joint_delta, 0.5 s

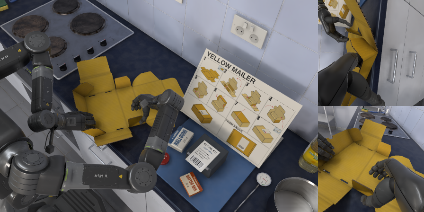R joints 59 41 -49 75 104 -85 -33, 481 -189 63, -37 20 -91, 40 92 4, 58, tips 15 11 124, 21 83 125, 4 83 125, -12 84 122, -28 86 109. L joints 91 -1 -111 129 43 -101 82, 286 -28 29, 28 42 -86, -76 65 7, 96, tips 15 12 123, 21 -106 124, 4 -106 125, -13 -107 122, -28 -105 102. Torso joints 344. Base. Camera -33 -742 1108, 46 39 -80, 66 -75 1

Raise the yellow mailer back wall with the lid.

R475536514546498535541501t500500500i500500500m500500500r500500500 Lt501500500m500499500r500500500l500500500 B500500500
